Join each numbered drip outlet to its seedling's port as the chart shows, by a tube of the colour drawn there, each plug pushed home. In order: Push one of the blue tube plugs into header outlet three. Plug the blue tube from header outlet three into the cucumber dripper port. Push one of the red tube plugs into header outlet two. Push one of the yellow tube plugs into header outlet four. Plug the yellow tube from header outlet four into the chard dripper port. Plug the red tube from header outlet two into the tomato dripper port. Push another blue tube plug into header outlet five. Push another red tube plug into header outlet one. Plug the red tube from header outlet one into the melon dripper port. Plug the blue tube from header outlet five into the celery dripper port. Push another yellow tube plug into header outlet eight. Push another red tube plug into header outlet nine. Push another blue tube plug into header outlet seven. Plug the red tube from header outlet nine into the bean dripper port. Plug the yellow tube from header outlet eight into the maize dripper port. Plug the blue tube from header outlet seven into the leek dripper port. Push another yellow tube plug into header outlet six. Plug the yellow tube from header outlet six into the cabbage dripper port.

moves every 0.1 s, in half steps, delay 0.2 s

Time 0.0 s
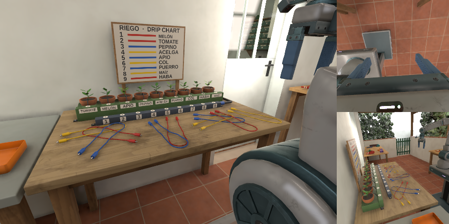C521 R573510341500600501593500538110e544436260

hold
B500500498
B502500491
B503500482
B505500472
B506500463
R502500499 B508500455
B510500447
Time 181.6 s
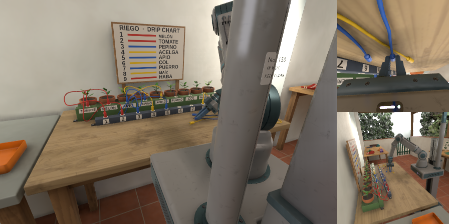C521 R539584456429571496507501400012e551470418

R496420534509466458500
R495424545512460450500
R497444551516458448500
R495464552520458449500
R496484549524458452500
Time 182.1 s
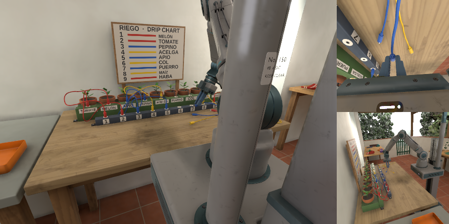C521 R538565465463592486537501407012e535459407

R496494549529458454500
R496502549532458457500
R495502552535456460500
R497502551538456461500
R496502549541458464500
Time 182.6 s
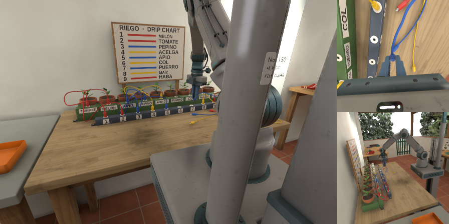C521 R537563477501600503567501425012e523458403

R496506549543458467500
R497512546546458470500
R499528539548458474500
R498538527547460479500
R502536514539468484500
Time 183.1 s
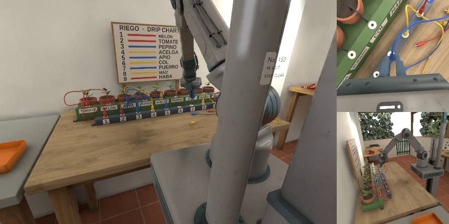C521 R536564490521587544590501456012e512457397

R502526504527476491500
R502514499514488497500
hold
hold
hold
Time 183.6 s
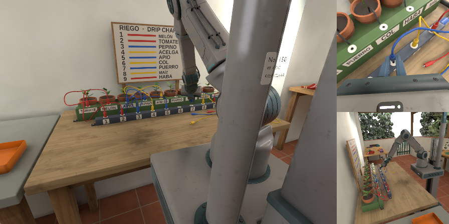C521 R536571493517571568597500476012e510460399

hold
hold
R500510500
R500518500
R500520500
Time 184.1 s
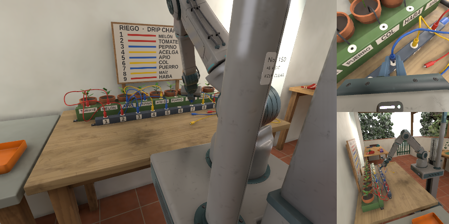C521 R536571493517571568597500476012e510460400

R502516499
R502510499
hold
hold
R501506497
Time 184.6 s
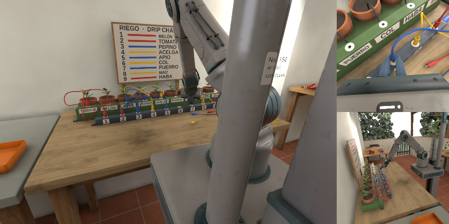C521 R536573493517570569597501476012e510462401

R501502497
R500502496
hold
R499506498
R499510498
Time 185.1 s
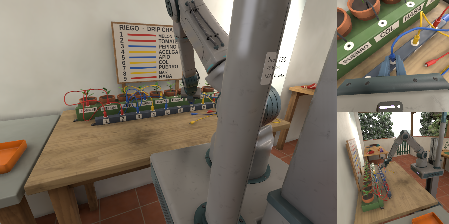C521 R536574492517571568597500476013e510462401

R499510498
hold
hold
hold
R501514497
R501520497
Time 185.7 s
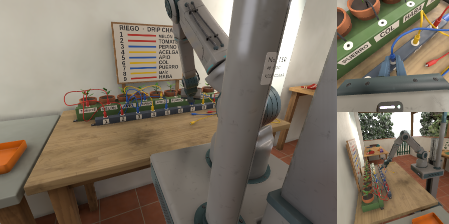C521 R536574492517570569597500476013e509463402

R502526499
R502528499
R502522499
hold
hold
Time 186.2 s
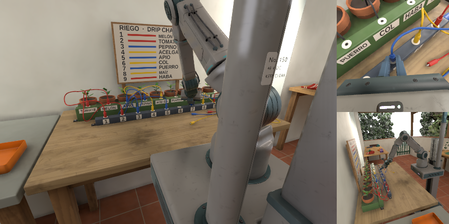C521 R536576492517569570597501476013e509464403

hold
hold
R500512500
R500504500
R500502500
hold
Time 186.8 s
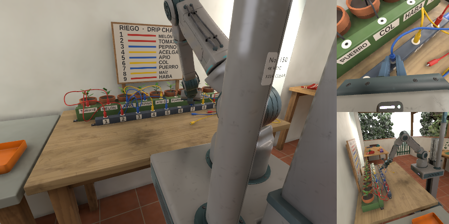C521 R536576492517570570597501476013e509464403

R500502500
hold
R500502500500498500512
hold
hold
hold
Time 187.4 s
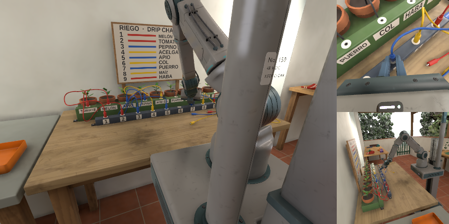C521 R536576492516571569597500477025e509464403

R499498498
R497490493
R498476484498502501500
R501456470490508502500
R509444459481516506500
